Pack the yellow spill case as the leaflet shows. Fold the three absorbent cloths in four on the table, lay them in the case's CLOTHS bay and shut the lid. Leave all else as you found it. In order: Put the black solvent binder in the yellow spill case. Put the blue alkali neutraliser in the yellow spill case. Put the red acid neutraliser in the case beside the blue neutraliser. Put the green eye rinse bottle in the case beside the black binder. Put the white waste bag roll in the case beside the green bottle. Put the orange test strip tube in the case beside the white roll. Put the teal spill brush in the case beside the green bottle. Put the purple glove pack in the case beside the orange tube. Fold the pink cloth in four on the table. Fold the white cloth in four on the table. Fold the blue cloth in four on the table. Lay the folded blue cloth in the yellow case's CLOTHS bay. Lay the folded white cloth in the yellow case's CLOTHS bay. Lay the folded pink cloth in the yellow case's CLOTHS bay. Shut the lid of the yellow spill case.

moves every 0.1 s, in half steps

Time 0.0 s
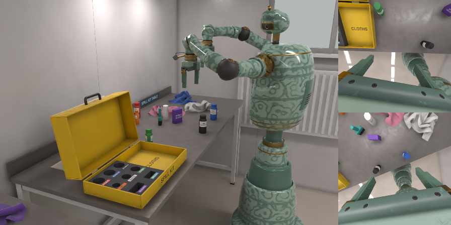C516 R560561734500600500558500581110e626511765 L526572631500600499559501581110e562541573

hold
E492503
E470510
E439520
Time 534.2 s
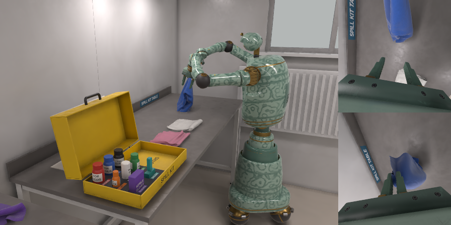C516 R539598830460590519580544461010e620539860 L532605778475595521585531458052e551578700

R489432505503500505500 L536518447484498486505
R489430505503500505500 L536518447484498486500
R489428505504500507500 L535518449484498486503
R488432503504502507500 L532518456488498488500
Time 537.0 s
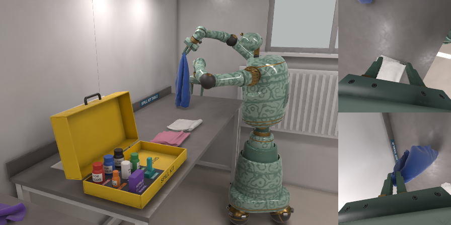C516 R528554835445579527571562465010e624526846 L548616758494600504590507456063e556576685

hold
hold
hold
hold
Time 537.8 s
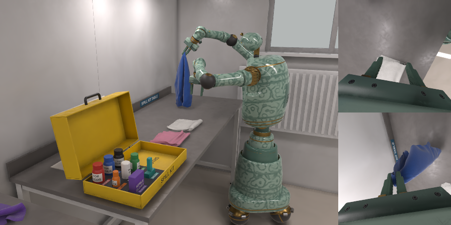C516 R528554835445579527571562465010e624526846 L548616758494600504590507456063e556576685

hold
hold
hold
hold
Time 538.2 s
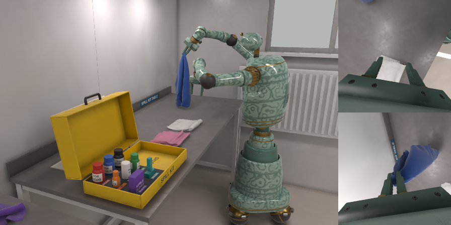C516 R528554835445579527571562465010e624526846 L548616758494600504590507456063e556576685

hold
hold
hold
hold
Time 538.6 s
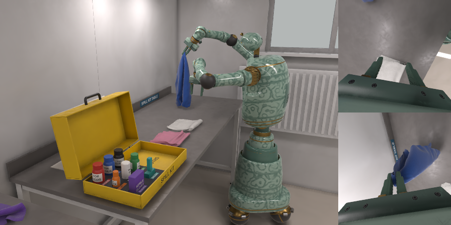C516 R528554835445579527571562465010e624526846 L548616758494600504590507456063e556576685

hold
hold
hold
hold
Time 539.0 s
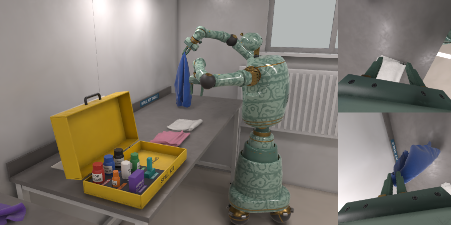C516 R528554835445579527571562465010e624526846 L548616758494600504590507456063e556576685

hold
hold
hold
hold
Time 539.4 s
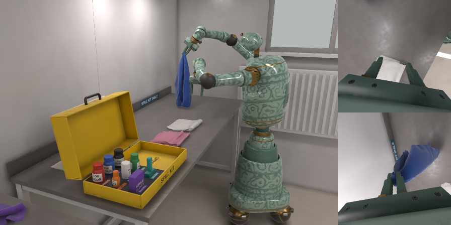C516 R528554835445579527571562465010e624526846 L548616758494600504590507456063e556576685

hold
hold
hold
hold
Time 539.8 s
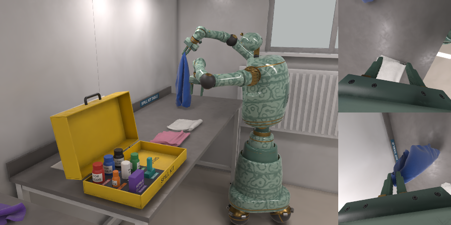C516 R528554835445579527571562465010e624526846 L548616758494600504590507456063e556576685

hold
hold
hold
hold
hold
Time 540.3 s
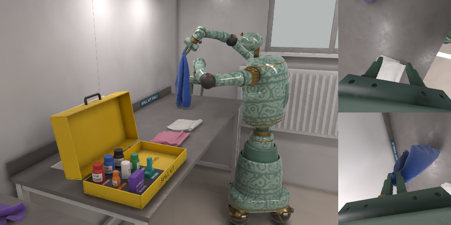C516 R528554835445579527571562465010e624526846 L548616758494600504590507456063e556576685

hold
hold
hold
hold
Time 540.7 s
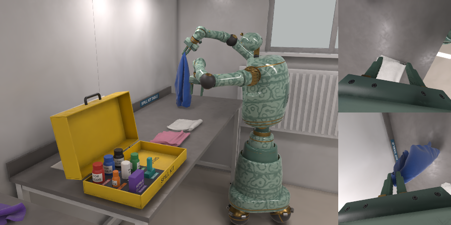C516 R528554835445579527571562465010e624526846 L548616758494600504590507456063e556576685

hold
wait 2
R502498499496504502500 L502496504499506503500
R502496499495510503500 L501492506501512506500
R503494501491514504500 L502490508502518508500
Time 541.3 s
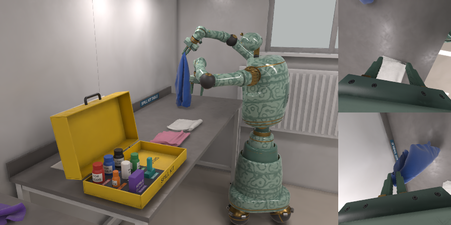C516 R528553835445579527568561460010e624526846 L548614759491599505586510451063e556576686

R504492500487516506500 L503488510503524510497
R505492502486518507500 L502486513503526510500
R504492503486520507500 L501486515502528513500
R503492501486522507500 L503486514502528513500
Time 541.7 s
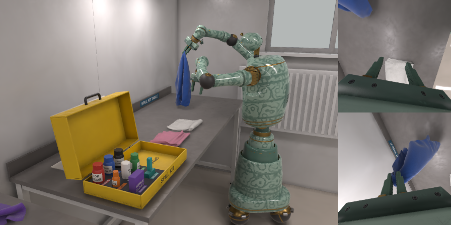C516 R528552835445579527558559444010e624526846 L548612762484598509574518435060e555576687

R504494500486522507500 L503486514503528512497e497512508
R504494500486520507500 L503486514503528512500
R504492503486520507500 L503486514502528513500
R504492503486520507500 L503484514502528513500
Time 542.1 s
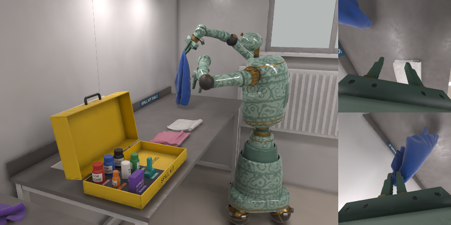C516 R529551835445579527545555430010e624525846 L548609765478596514556525421057e555578688

R504492500486520507500 L503486514503528512497
R504492500486520507500 L503486516503528512500
R504492503486522507500 L503484516502528513500
R504492503486520507500 L503486516501528511500
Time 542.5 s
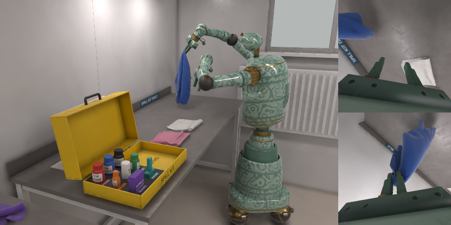C516 R529550836445579527530549418010e625525846 L549606768473594521536530412054e554580689

R504492503486520507500 L503486514503528512496
R504492500486520507500 L503486514503528512500
R504492500486522507500 L503486514502528513500
R504494503486522507500 L502484517501526515500
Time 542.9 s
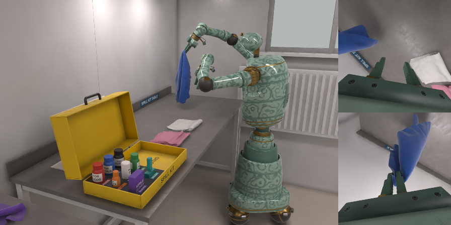C516 R530548836445579527514540410010e625525847 L549603772470591529513534407050e554582690

R504496503486522507500 L503484519500524518500
R503498501486522507500 L503486519501522520500e496514520
R504498500486522507500 L502486517500520522497
R504500500485522505500 L500484518499518525500
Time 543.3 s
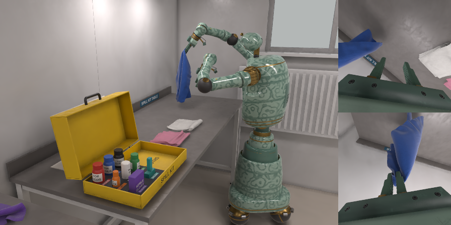C516 R530548836446579527496530405010e625525847 L549600776461586534493534406047e553584694

R505498502483522506500 L500484518499520525500
R504500503484522508500 L500484518498520523500
R503500501484522508500 L503484519498520523500
R503498501486524507500 L503486519499520525500
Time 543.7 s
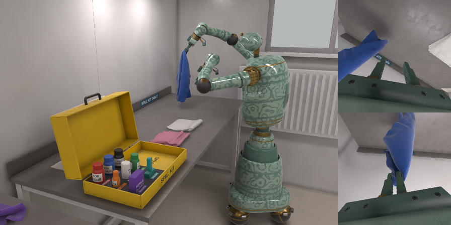C516 R531548837446580527479518404010e625525847 L549596780452578540473530408047e552586697

R503498501485524505500 L503486519501518524497
R504498500485522505500 L502484517500518522500
R504500500484522508500 L501484520498520523496
R505498502484522508500 L502484521498520523500
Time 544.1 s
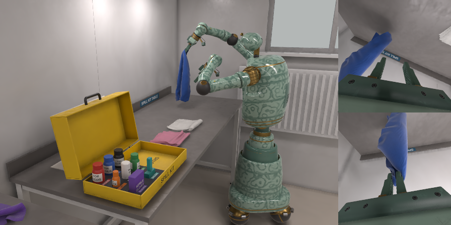C516 R532548837447580527461505408009e625525848 L549593784445570547455523414047e552589701

R504498503486522507500 L503484519498520523500
R503498501486522507500 L504484518499520525500e504532518
R504500498483522506500 L503486519501518524500
R504500500483522506500 L503484521500518522500
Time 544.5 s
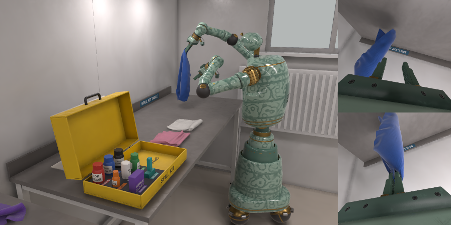C516 R532548837447581526447492416003e625525848 L549590788441560554440513421043e553595704

R504498503486522507500 L503484521498520523497
R503498501487520506500 L504486518499518521500
R503498501489518505500 L504488513500514518500
R503500501491514504500 L503490510500512513500
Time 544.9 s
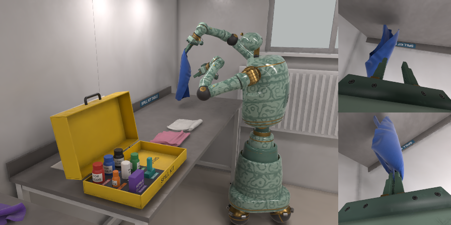C516 R532548837447581526436482426003e625525849 L550587792440552561430502429040e554600707

R503500501493508504500 L502494508501508511500
R502498499496504502500
R502498499 L503498501
hold
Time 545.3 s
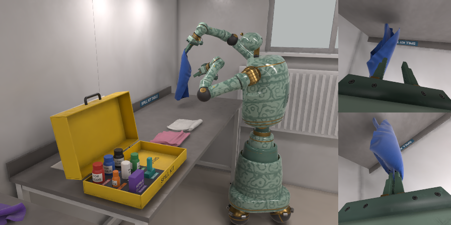C516 R532548837447581526434480428003e626525849 L550587792440550563428500431040e554602707

hold
hold
hold
hold
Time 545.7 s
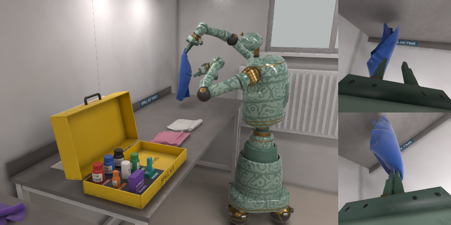C516 R532548838447581526434480428003e626525849 L550587792440550563428500431040e554602707

hold
hold
hold
hold
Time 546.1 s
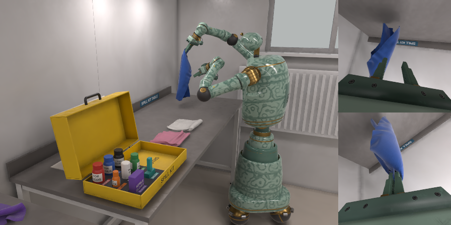C516 R532548838447581526434480428003e626525849 L550587792440550563428500431040e554602707

hold
hold
hold
hold
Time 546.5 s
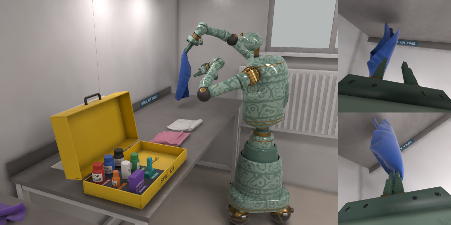C516 R532548838447581526434480428003e626525849 L550587792440550563428500431040e554602707

hold
L495510504
L491522509497500499500
L486532513496498497500
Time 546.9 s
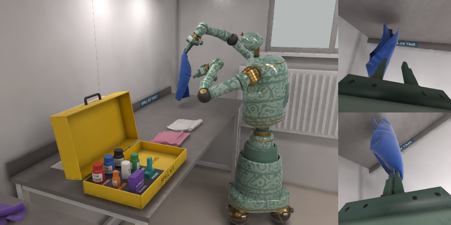C516 R532548837447581526434480428003e626525849 L549590794440551562428500430040e555604707

L482540518496498497503e513536509
L480546519496498497500e516542510
L480546519499496498500
L479548521499496498500
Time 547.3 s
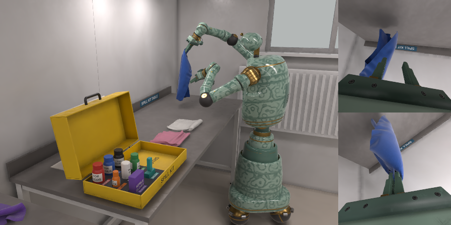C516 R532548838447581526434480428003e626525849 L544600798440553560430500429043e558612709

L479548521496496497503
L481548520
L480548519496498497500
L478548519496496497500
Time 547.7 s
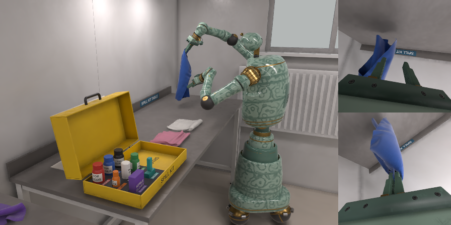C516 R532548837447581526434480428003e626525849 L539611803440556556432500427046e561617711

L478548519498496496503
L479548521498498496500
L479546521497498499500
L477542522497498499500
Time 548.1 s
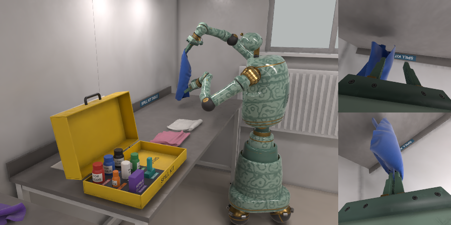C516 R532548837447581526434480428003e626525849 L534621808439559554433499426049e563620712

L475540526499498498500
L472538529
L470534530
L468532531
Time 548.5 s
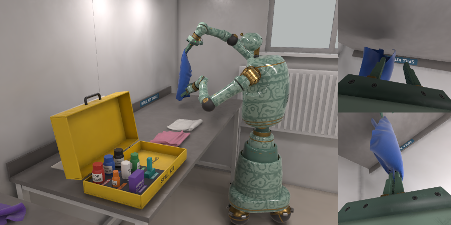C516 R532548838447581526434480428003e626525849 L528630814440559553434500425049e563621716

L468530531
L471526527
L478522524
L484514517
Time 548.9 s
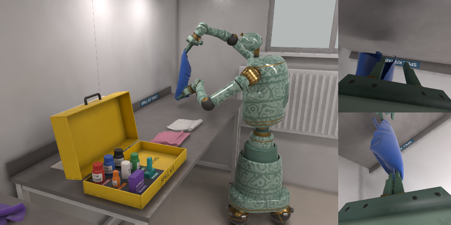C516 R532548838447581526434480428003e626525849 L522636820440559553434500425049e563621721

L488508512
L495504507
hold
hold
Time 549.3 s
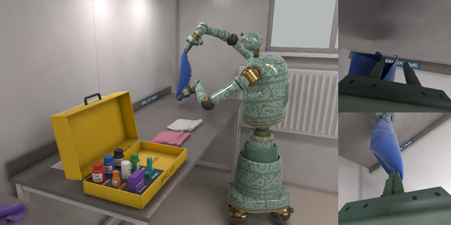C516 R532548838447581526434480428003e626525849 L520637821440559554433500425049e563621722

hold
hold
hold
hold
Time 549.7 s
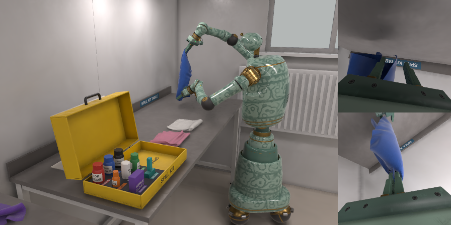C516 R532548838447581526434480428003e626525849 L520637821440559554433500425049e563621722

hold
hold
hold
hold
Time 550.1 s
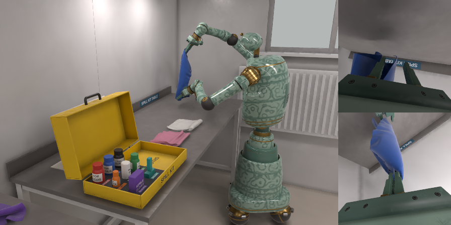C516 R532548838447581526434480428003e626525849 L520637821440559554433500425049e563621722

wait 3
L500498500500500500460
L500498500500500500460
L502500499500500500462
L502500499
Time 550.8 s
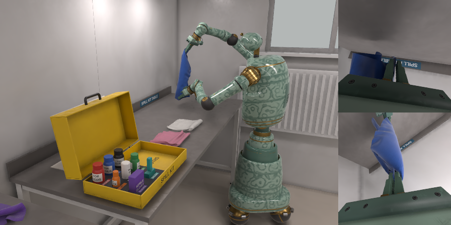C516 R532548838447581526434480428003e626525849 L520637821440559554433500425002e563621722

hold
hold
hold
hold
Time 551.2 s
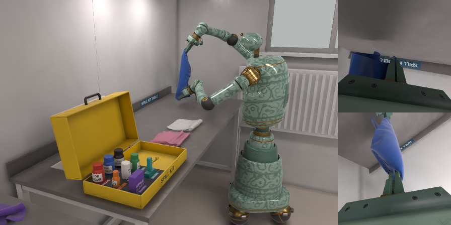C516 R532548838447581526434480428003e626525849 L520637821440559554433500425002e563621722

hold
hold
hold
hold
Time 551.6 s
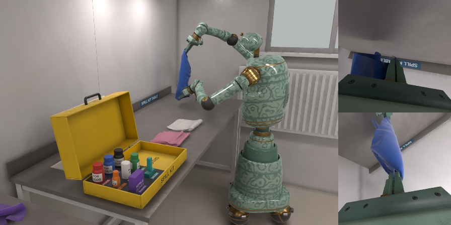C516 R532548838447581526434480428003e626525849 L520637821440559554433500425002e563621722

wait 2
R503498501 L501498497
R506500504504494498500 L505492491497502499500
R512500507506488495500 L508484485496504500500
R518500514510484493500 L512476479491504500500
